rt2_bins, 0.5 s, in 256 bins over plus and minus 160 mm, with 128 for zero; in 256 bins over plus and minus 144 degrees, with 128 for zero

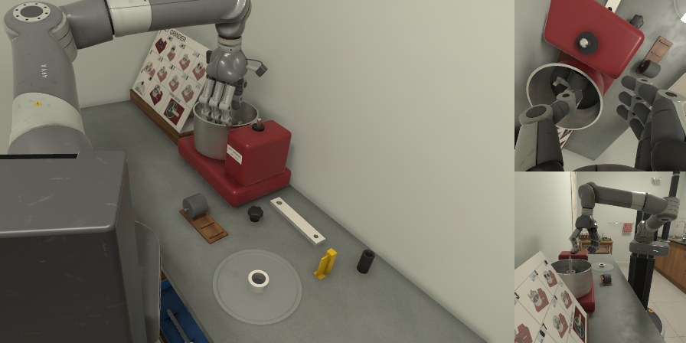R 564 -287 257, 7 -6 -100, -79 61 -9, 65, tips 0 -45 176, 30 44 178, 0 44 178, -30 44 178. Base. Camera -336 -137 691, 79 -23 -57, -20 -97 12

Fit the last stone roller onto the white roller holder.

0 58 176 74 130 130 161 145 128 128 128 128 128 128 128 128 128 128 128 128 128 128 128
